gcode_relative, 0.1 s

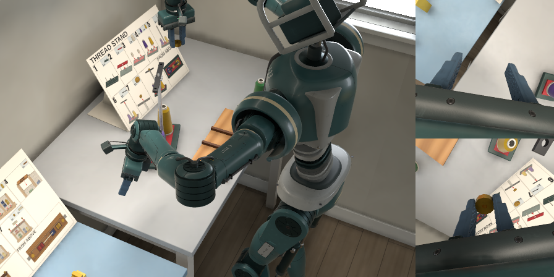R 526 -61 339, 0 -1 -100, 47 88 -1, 25. L 368 426 203, 30 17 -94, 51 -86 0, 67. Base. Camera -412 1210 1404, 39 -61 -69, -84 -55 1

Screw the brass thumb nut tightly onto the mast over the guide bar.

T1 G91 G1 X-5.2 Y21.8 Z5.6 A-0.1 B-0.1 C2.8 S0.0
